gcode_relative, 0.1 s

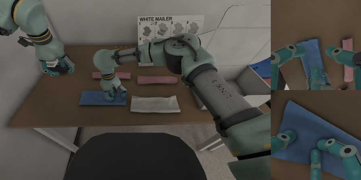R 489 121 17, 0 0 -100, 0 100 0, 31, tips 0 -47 147, 10 6 147, -10 6 147. L 494 313 200, 17 10 -98, 93 32 20, 40, tips 0 28 147, 25 -14 146, -25 -14 147. Base. Head 0 50. Camera 102 3 533, 64 0 -77, 0 -100 0

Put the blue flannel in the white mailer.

T1 G91 G1 X0.0 Y0.0 Z0.0 A0.0 B0.0 C0.0 S25.3
T1 M100 (thumb) 0.0 -6.0 3.0
T2 G91 G1 X0.0 Y0.0 Z0.0 A0.0 B0.0 C0.0 S40.5
